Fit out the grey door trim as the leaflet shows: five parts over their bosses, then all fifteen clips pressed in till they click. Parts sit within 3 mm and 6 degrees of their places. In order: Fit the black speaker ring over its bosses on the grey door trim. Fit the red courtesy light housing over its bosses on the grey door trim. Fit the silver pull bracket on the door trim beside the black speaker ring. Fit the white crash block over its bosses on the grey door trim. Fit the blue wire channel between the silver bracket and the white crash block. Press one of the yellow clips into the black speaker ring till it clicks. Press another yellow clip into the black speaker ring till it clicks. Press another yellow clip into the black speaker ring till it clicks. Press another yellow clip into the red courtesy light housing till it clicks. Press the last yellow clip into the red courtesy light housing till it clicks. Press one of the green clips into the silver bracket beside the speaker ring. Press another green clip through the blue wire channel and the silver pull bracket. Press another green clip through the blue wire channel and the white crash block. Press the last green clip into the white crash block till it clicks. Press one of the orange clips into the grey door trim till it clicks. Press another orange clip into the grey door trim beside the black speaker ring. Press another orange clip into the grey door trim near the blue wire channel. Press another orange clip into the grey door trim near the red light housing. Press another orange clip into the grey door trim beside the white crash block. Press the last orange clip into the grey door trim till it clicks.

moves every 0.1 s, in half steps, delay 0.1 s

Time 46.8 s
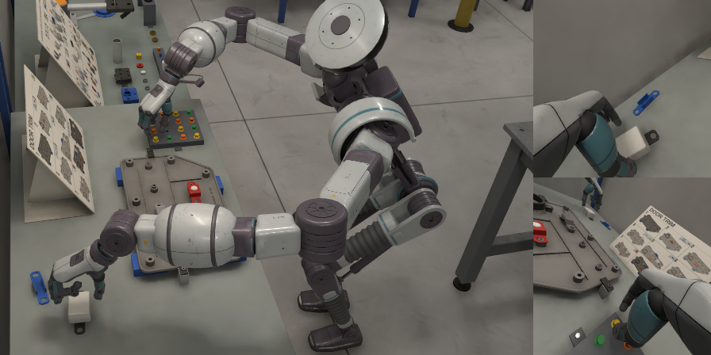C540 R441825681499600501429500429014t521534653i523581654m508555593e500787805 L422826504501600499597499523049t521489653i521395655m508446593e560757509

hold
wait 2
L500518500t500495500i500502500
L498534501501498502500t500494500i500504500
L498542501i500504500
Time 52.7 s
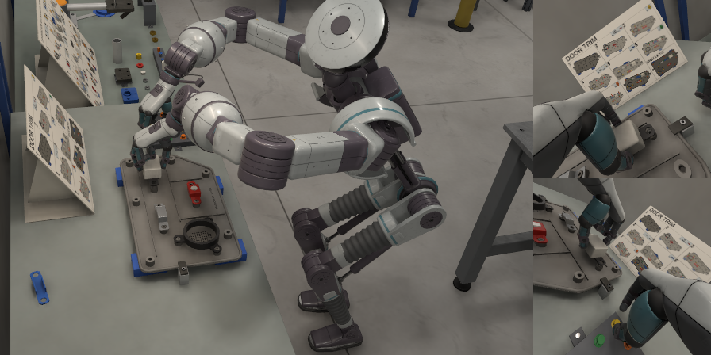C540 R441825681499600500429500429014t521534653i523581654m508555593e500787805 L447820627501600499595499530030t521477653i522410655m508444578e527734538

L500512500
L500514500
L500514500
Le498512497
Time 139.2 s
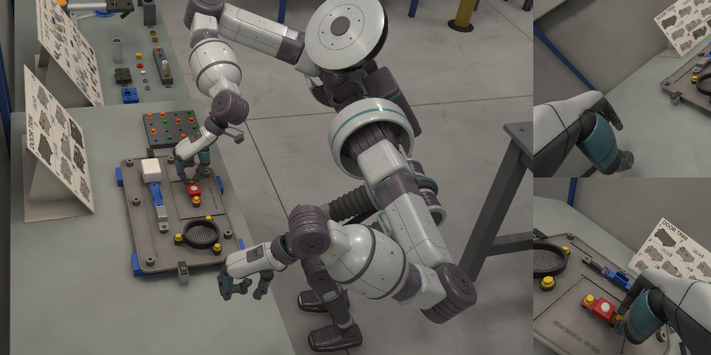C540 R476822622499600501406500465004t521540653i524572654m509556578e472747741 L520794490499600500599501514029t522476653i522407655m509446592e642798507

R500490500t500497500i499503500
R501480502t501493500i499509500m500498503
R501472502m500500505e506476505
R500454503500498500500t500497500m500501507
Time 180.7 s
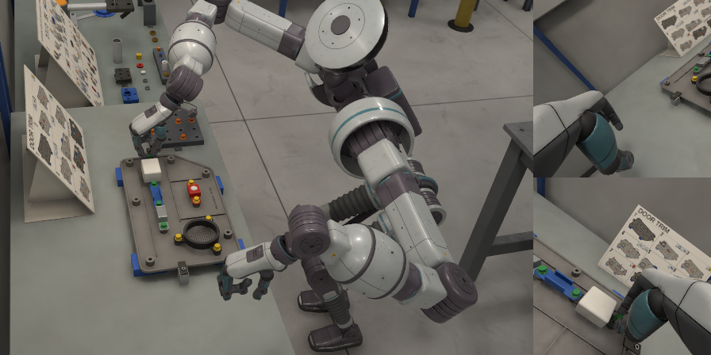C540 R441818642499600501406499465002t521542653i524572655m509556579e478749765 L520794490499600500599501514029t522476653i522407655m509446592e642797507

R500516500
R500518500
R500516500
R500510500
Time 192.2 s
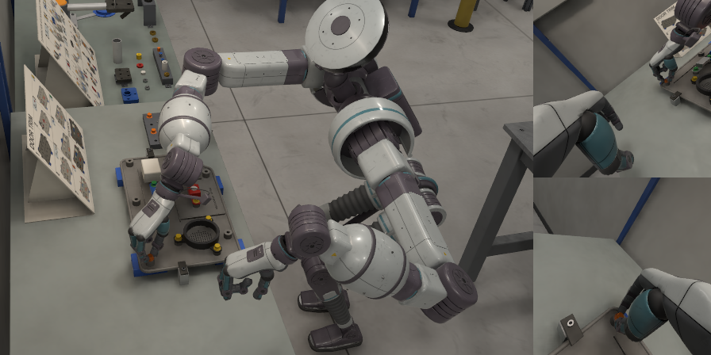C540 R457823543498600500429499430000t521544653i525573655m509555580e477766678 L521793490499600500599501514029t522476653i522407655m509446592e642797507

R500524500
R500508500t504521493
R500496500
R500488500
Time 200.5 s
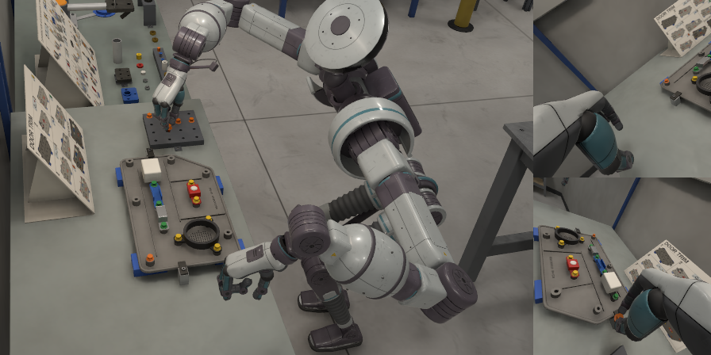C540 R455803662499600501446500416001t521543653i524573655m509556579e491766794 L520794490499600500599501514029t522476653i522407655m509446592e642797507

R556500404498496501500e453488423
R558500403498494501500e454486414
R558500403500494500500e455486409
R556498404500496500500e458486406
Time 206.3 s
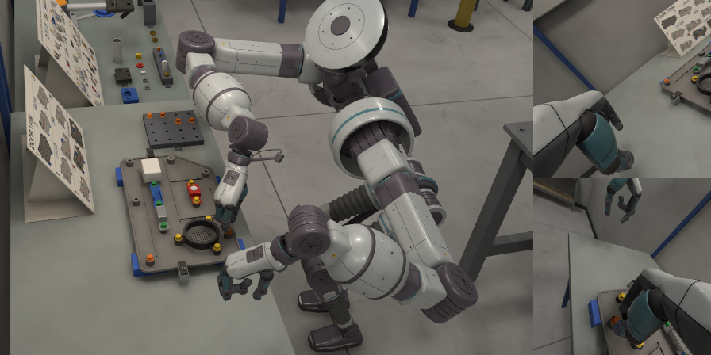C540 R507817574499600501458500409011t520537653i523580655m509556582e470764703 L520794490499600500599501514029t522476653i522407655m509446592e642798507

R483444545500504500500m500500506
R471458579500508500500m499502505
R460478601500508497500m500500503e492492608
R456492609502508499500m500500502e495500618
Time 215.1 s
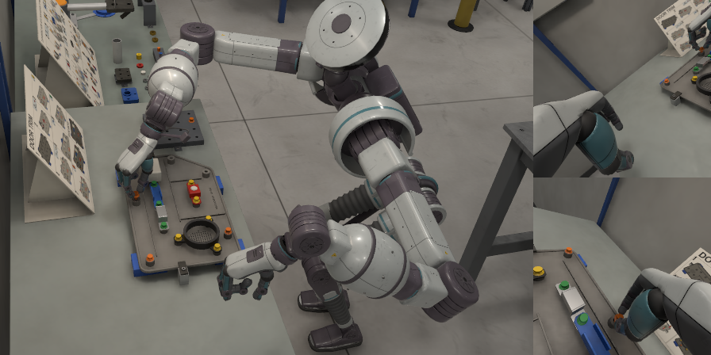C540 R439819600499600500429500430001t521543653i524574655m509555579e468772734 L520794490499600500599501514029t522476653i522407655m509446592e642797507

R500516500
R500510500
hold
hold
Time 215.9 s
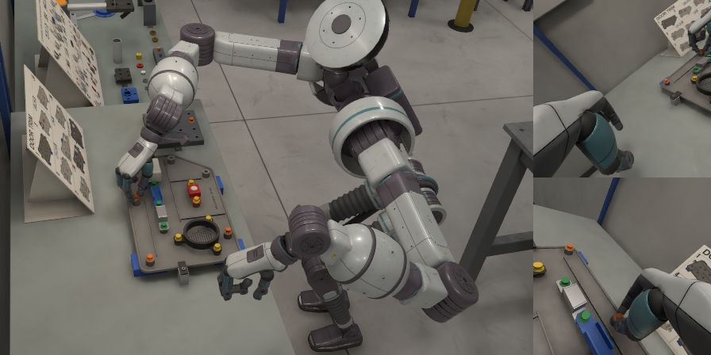C540 R439823600499600500429499430000t521544653i524572655m509555580e468773734 L521794490499600500599501514029t522476653i522407655m509446592e642797507

R500530500m500501499
R498526501t503523492
R498508501
R498496501
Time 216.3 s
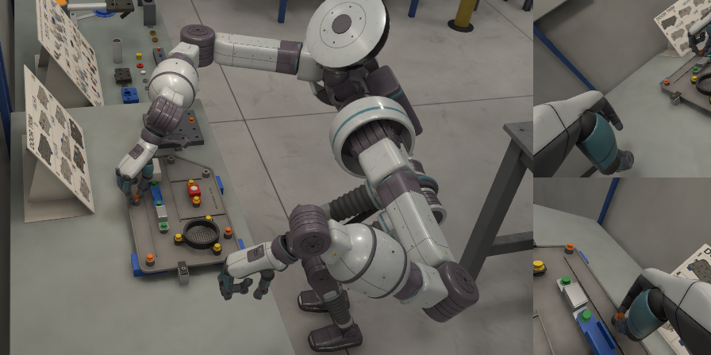C540 R439824600499600500429499430000t520544653i524572655m509556579e468774734 L521794490499600500599501514029t522476653i522407655m509446592e642797507

R498488501
R500484500
hold
hold
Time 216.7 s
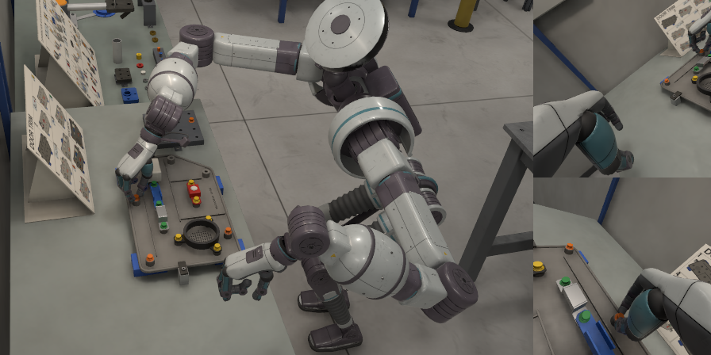C540 R439823600499600501429500430000t521544653i524572655m509556579e468774734 L520794490499600500599500514029t522476653i522407655m509446592e642797507

hold
Rt502512496i502489496
R500490500t500501500i500501500
Rt500499500
R501494502
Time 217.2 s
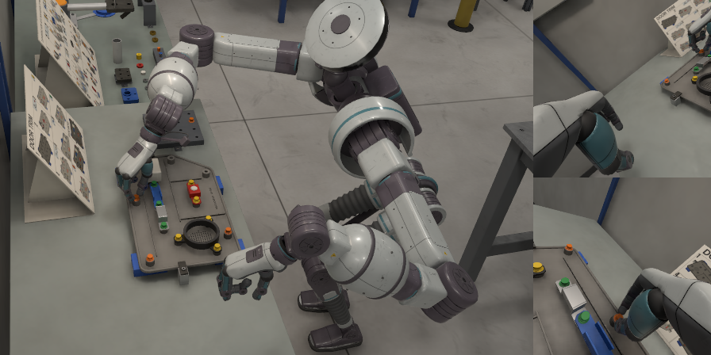C540 R438822600499600500429499430003t520542654i524573655m509556579e468774734 L520794490499600500599501514029t522476653i522407655m509446592e642797507

R501498502t501499500i500501500
R500494500t500498500i500502500
R500482500t500495500i499505500m500500501
R501472502t500492500i499508500m500501504e500478497
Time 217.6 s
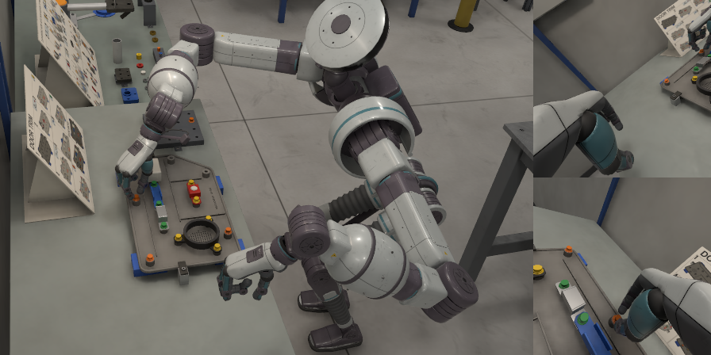C540 R438820600499600500429500430004t521541653i524575655m509556579e468773734 L520794490499600500599501514029t522476653i522407655m509446592e642797507

R501454504i499506500m500498508e501470502
R502440513m500498510e503464510
R510444545t501499500e506468542
R518458579m500500503
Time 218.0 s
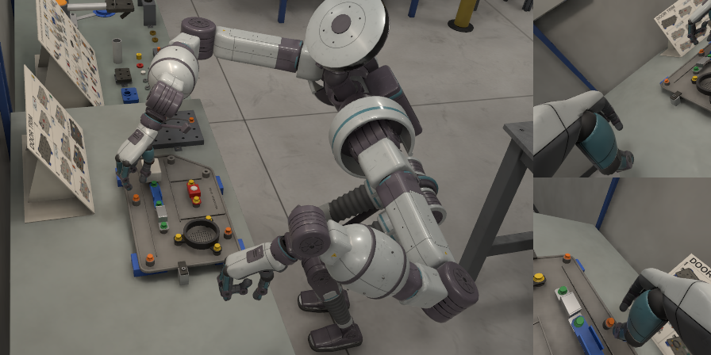C540 R439810602499600500429499430014t521534653i523582655m509554588e468767734 L520794490499600500599501514029t522476653i522407655m509446592e642797507

R523478602m500500503
R526492610
R527500611e529500610
R527502611
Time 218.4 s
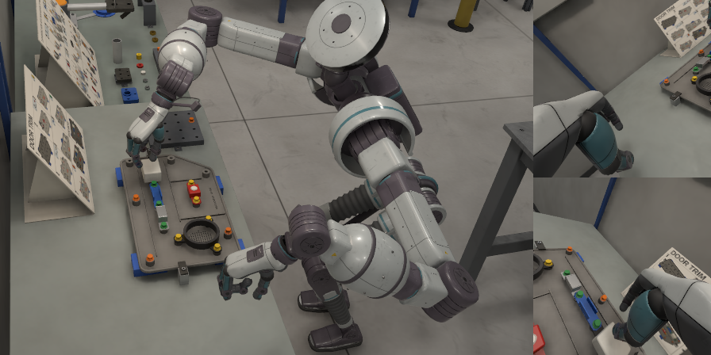C540 R444806622498600500429499430014t521534653i523582655m509554592e471766753 L520794490499600500599501514029t522476653i522407655m509446592e642797507

R527500611
R527502611m500500501e545504606
R526502613
R526502613
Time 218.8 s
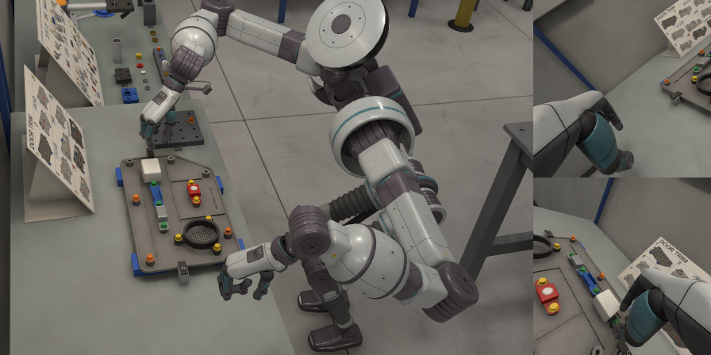C540 R450806648498600500429499430014t521534653i523582655m509554593e482766781 L520794490499600500599501514029t522476653i522407655m509446592e642797507

R527502611
R527500611e571502599
R527502611e578502599
R526500613e584500594
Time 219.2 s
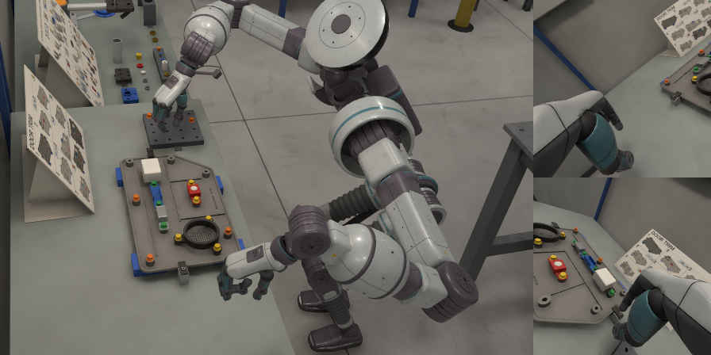C540 R455806668498600500429499430014t521534653i523582655m509554593e493768796 L520794490499600500599501514029t522476653i522407655m509446592e642797507

R527502611
R527502611
R527510611
R525518608
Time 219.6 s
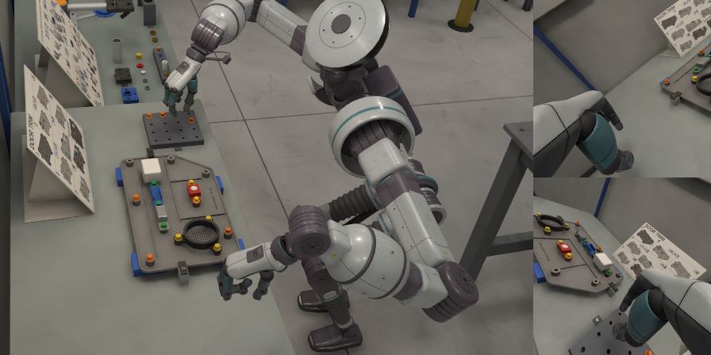C540 R461806691499600500429499430014t521534653i523582655m509554593e511769816 L520794490499600500599501514029t522476653i522407655m509446592e642797507

R523536599
R520550587
R515560564
R509560543502500499500
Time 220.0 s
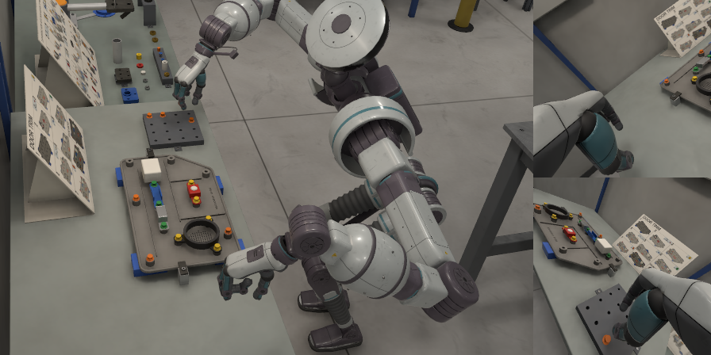C540 R466814710499600500429499430014t521534653i523582655m509554593e532773830 L520794490499600500599501514029t522476653i522407655m509446592e642797507

R504554519
R502542506
R500526500e500496500
R500512500e499492498
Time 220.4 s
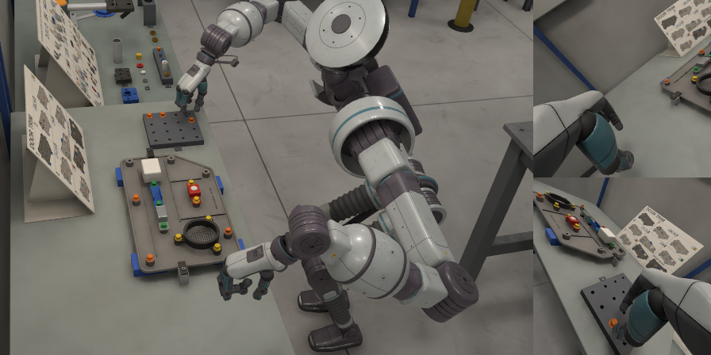C540 R466825714500600500429500430014t521534653i523582655m509554593e539775833 L520794490499600500599501514029t522476653i522407655m509446592e642797507

Re499496498
hold
hold
hold
R501516502t500504500i500497500
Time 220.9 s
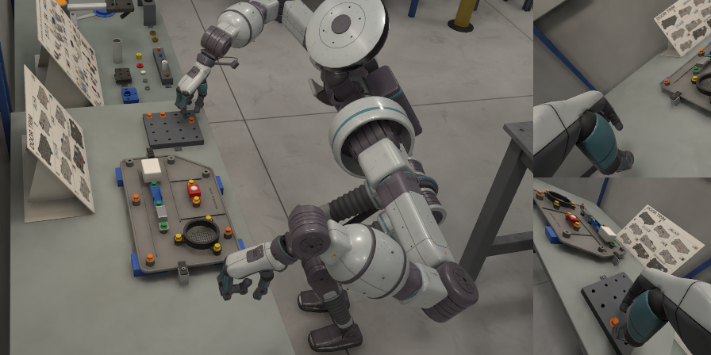C540 R466825714499600500429500430014t521534653i523582655m509554593e539774833 L520794490499600500599501514029t522476653i522407655m509446592e642797507

R501528502t500505500i500495500
R501532502t500505500
R500522500t500505500i501495500
R500512500t500505500i501495500
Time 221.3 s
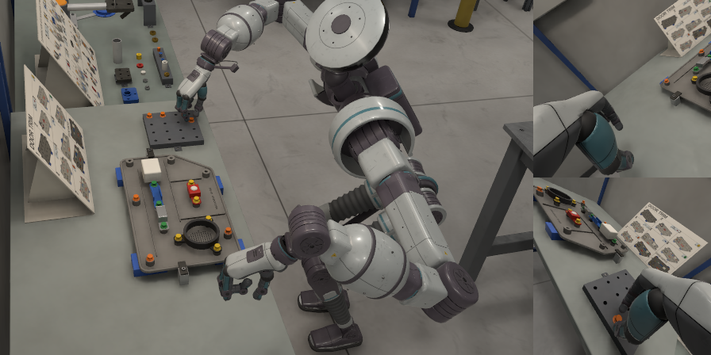C540 R467830714500600500429500430007t522538653i523578655m509554593e540775833 L520794490499600500599501514029t522476653i522407655m509446592e642797507

Rt500504500i501495500
Rt500502500i501495500
Rt500502499i500497499
Rt500506498i500494498m500500497
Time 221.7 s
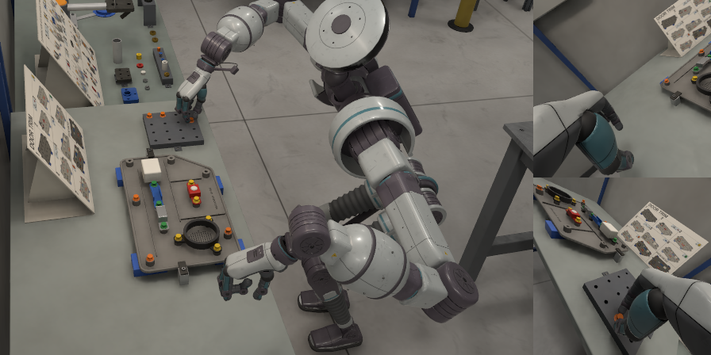C540 R466830714499600500429499430003t522542654i524574656m509554593e540776833 L520794490499600500599501514029t522476653i522407655m509446592e642797507

Rt501508498i501493498m500499496
Ri501493498m500499496
R501502502m500500496
R501498502i501492498m500500496
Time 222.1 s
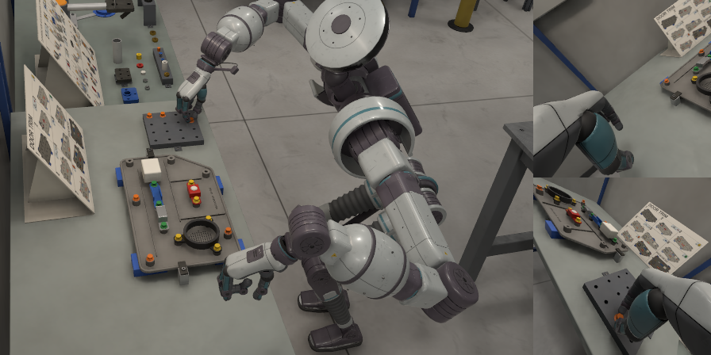C540 R466831714499600500429499430000t522543653i524574655m509553589e540776833 L520794490499600500599501514029t522476653i522407655m509446592e642797507

R500492500m500500496
R500476500m500500496
R500458497
R501436492m500500496
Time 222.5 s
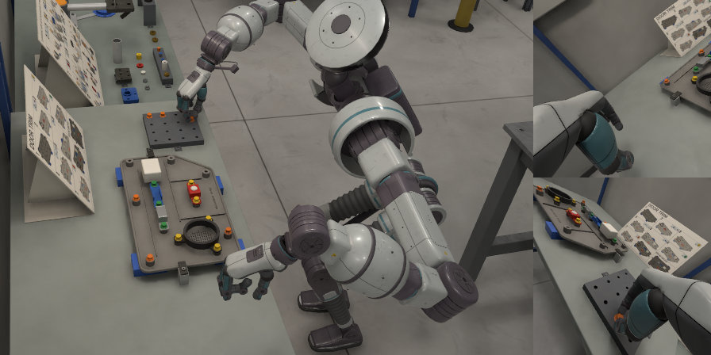C540 R467829714499600500429500430001t522543653i524573655m509554584e540775833 L520794490499600500599501514029t522476653i522407655m509446592e642797507

R506424481
R511420457
R516424434i501493498m500501498
R520438413e414472451
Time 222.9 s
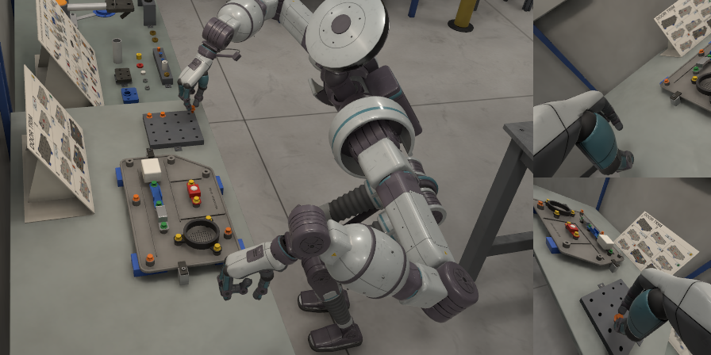C540 R468814710499600500429499430001t522543653i524573655m509554580e535773831 L520794490499600500599501514029t522476653i522407655m509446592e642797507

R523456403
R526474397
R527490395e402486428
R528496393e404482419
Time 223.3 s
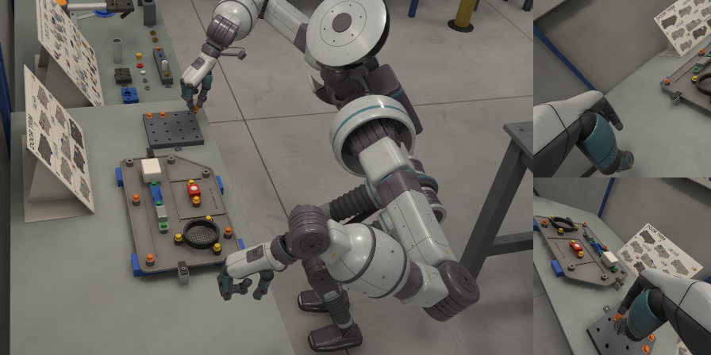C540 R472804691499600501429500430001t522543653i524573655m509555579e517768820 L520794490500600500599500514029t522476653i522407655m509446592e643796507

R528498393e405482408
R528498393e410482405
R528500393e415484401
R528500393e419486390
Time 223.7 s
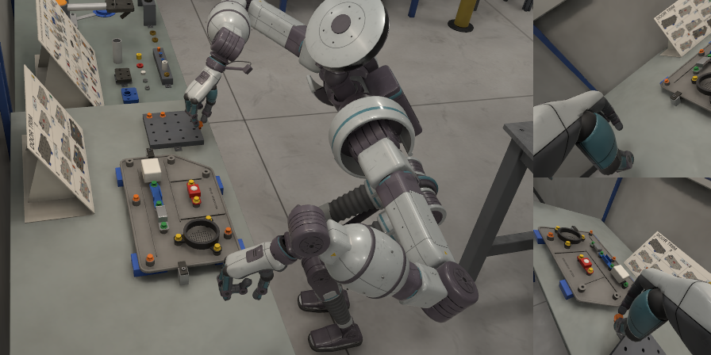C540 R478804669500600501429500430001t522543653i524573655m509555579e497764802 L520794490500600500599500514029t522476653i522407655m509446592e642797507

R528502393e426486386
R527506398e436490386
R524514408e447498397
R517534435e465512429
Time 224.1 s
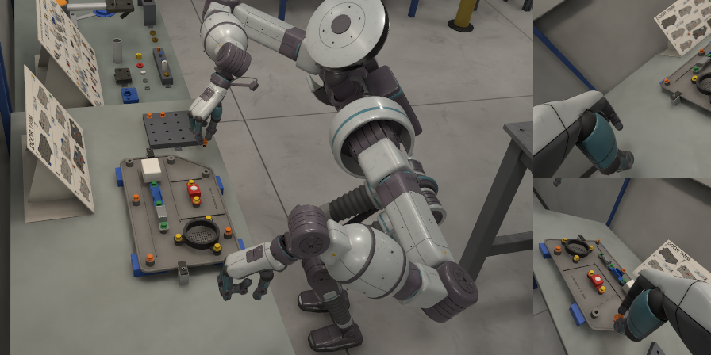C540 R483804647500600501429501430001t522543653i524573655m509555579e482761779 L520794490500600500599500514029t522476653i522407655m509446592e642797507

R510554466e481526464
R505554489
R502542499
R500524500
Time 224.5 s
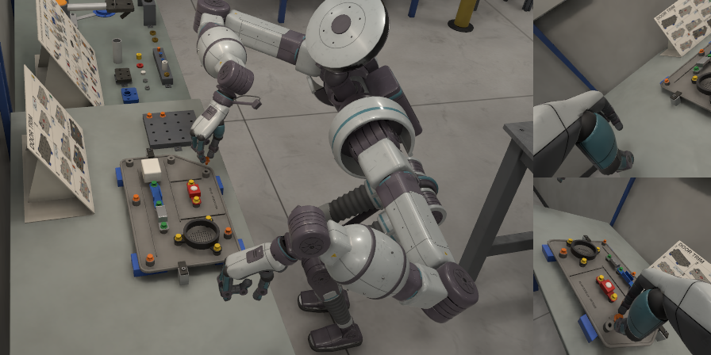C540 R486813638499600501429501430001t522543653i524573655m509555579e477765768 L520794490499600500599501514029t522476653i522407655m509446592e642797507

R500512500
hold
hold
hold
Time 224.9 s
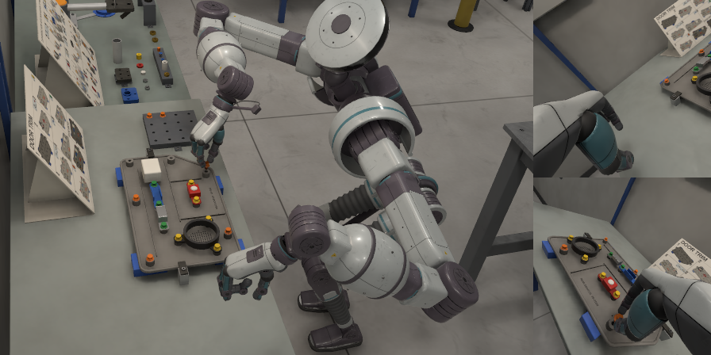C540 R486816638499600501429500430001t522543653i524573655m509555579e477768768 L520794490499600500599501514029t522476653i522407655m509446592e642797507

R501506502
R501512504
R501514504
R501514502
R500516500
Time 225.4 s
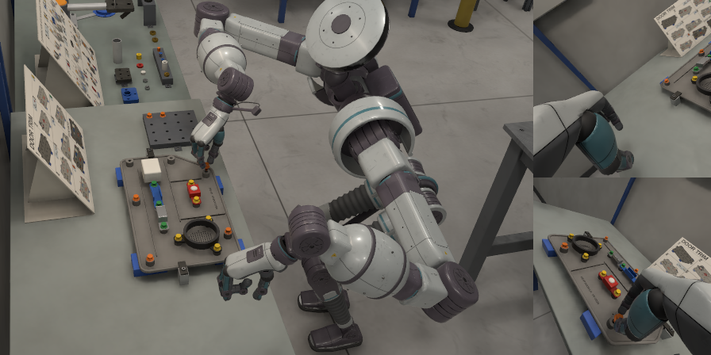C540 R486818639499600501429500430001t522543653i524573655m509555579e477770769 L520794490499600500599501514029t522476653i522407655m509446592e642797507

R500518500
R500516500
R500514500
R501510502
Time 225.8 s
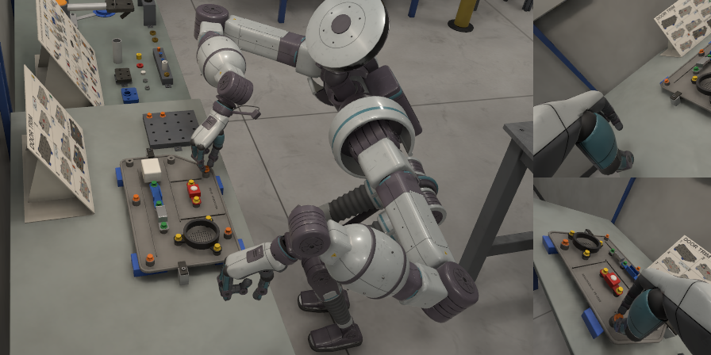C540 R486822638499600501429500430001t522543653i524573655m509555579e477772769 L520794490499600500599501514029t522476653i522407655m509446592e642797507

hold
hold
hold
R500506500t501513496i502487496m500501501
R500512500t502520493i503480492
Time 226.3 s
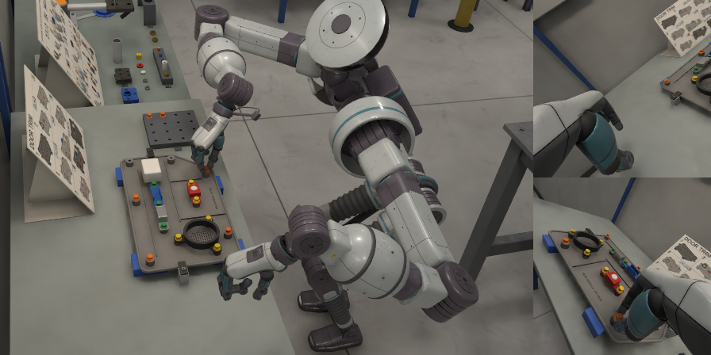C540 R486822638499600501429500430001t522543653i524573655m509555579e477772769 L520794490499600500599501514029t522476653i522407655m509446592e642797507

R500522500t503523492i504477491e500508503
R500530500m500500499e500512503
R501530502
R501520502t504522492
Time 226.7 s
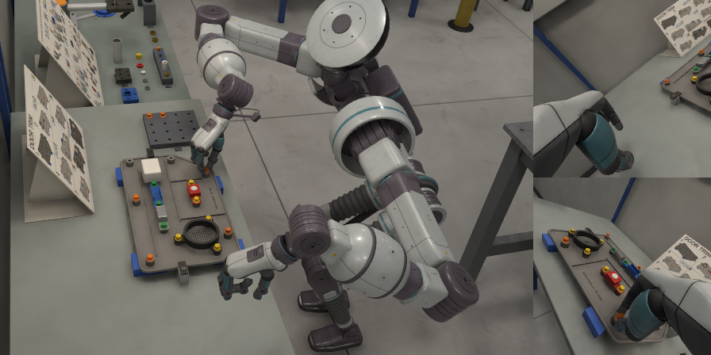C540 R486824638499600500429499430000t520544653i524572655m509556580e477773769 L521794490499600500599501514029t522476653i522407655m509446592e642797507

R501508502
R503496500
R503488500
R503484500
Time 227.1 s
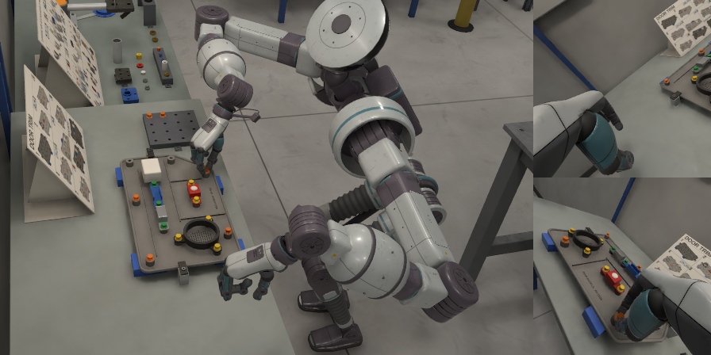C540 R486824638499600501429500430000t520544653i524572655m509555579e477773769 L520794490499600500599501514029t522476653i522407655m509446592e642797507

hold
hold
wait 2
Rt502511497i502488496
R502490499t501500500i500500501
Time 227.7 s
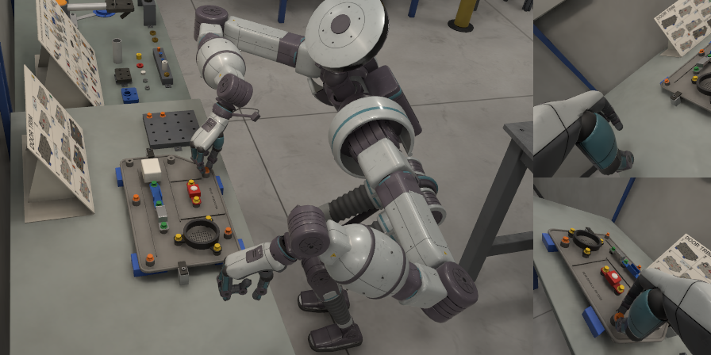C540 R486823639499600501429500430000t520544653i524573655m509555579e477772769 L520794490499600500599501514029t522476653i522407655m509446592e642797507

Rt500499500i500501500
hold
R500492500t500499500i500500499
R500490500i500501500
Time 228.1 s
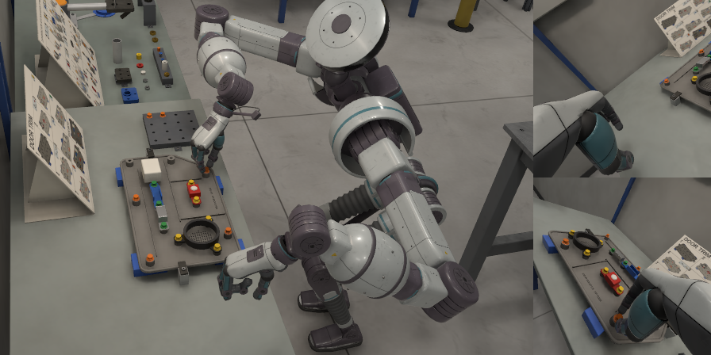C540 R486822638499600501429500430002t519543653i524575655m509555579e477772769 L520794490499600500599501514029t522476653i522407655m509446592e642797507

R500480500t500495500i499504500m500500501
R501470502t501492500i499507500m500500502e501476502
R498452504m500499509e504464505
R493440510t502496500m500499506e508460514
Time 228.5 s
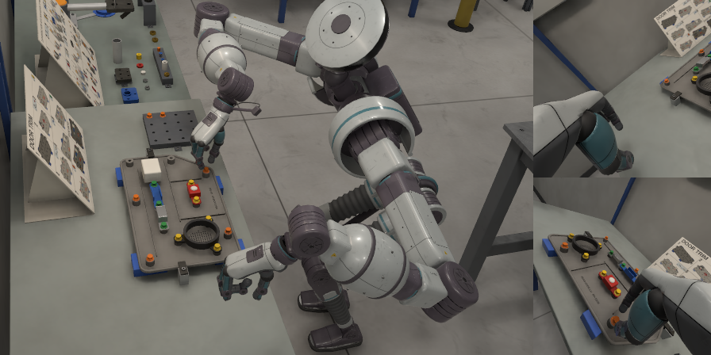C540 R486817639499600501429500430011t520537653i523580655m509555580e477769769 L520794490499600500599501514029t522476653i522407655m509446592e642797507

R472442536m500497506
R452458563m499498505
R437478586
R432492593e558508599
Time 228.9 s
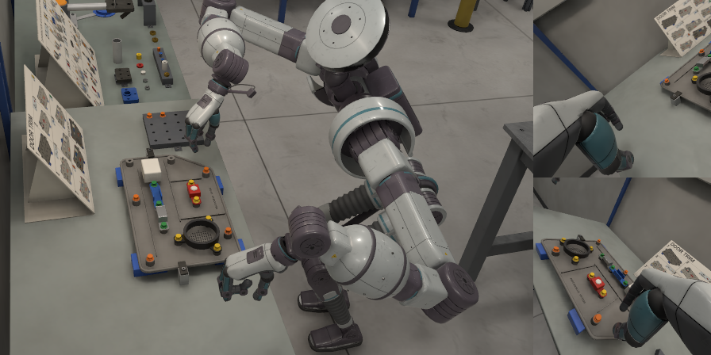C540 R480806647499600501429500430012t521535653i523582655m509552589e481764777 L520794490499600501599501514029t522476653i522407655m509446592e642797507

R430498594m500501502e562510594
R432500590e561512587
R433502591m500501502e561512577
R432500593m500501501
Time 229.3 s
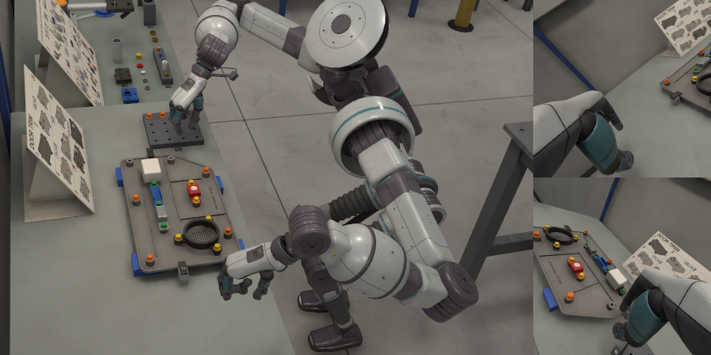C540 R464806669499600501429500430013t521535653i523582655m508553592e496767801 L520794490499600500599501514029t522476653i522407655m509446592e642797507

R430500594m500501501
R432502593
R432502593
R430502591e547502540
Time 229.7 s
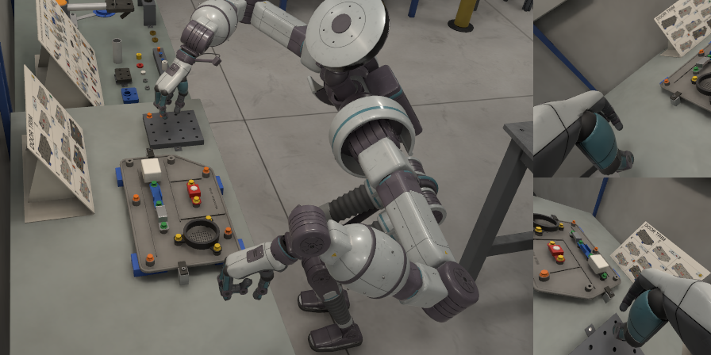C540 R452806686500600500429500430013t521535653i523582655m509554593e505769810 L520794490499600500599501514029t522476653i522407655m509446592e642797507

R432508590
R434516589
R440534584
R446548575
